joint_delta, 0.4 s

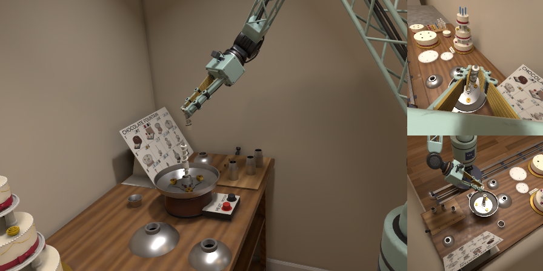R joints 42 32 104 61 66 49, 753 -290 389, 51 62 -60, 77 -63 1, 22. Torso joints 103. Camera 286 708 665, 37 -87 -33, -93 -36 -7

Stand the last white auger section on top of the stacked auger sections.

R494522527559530433488
